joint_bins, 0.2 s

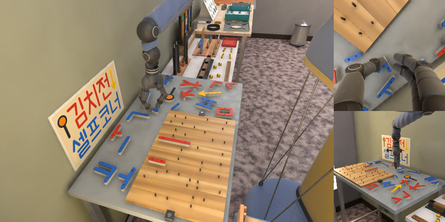R joints 85 38 -105 95 -70 -8 124, 788 -219 73, 5 2 -100, 93 37 5, 20, tips 0 -22 177, 15 20 178, -15 20 178. Torso joints 818. Base. Camera 685 655 724, 4 -78 -62, -100 0 -5

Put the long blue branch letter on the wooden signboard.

128 135 129 116 128 130 151 33 128 128 128 128 128 128 128 128 128 129 128 128 128
